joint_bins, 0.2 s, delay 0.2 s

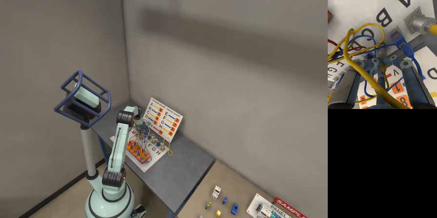R joints -37 29 91 -20 47 29, 463 306 74, 19 -6 -98, 92 35 16, 6, tips 0 -7 143, 9 6 145, -13 4 145. Torso joints 262. Base. Camera -209 -497 1191, 60 48 -64, 67 -74 7

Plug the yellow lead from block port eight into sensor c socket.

128 127 128 128 129 128 55 128 124 131 131 130 133 124 130 133 128 128 128 128
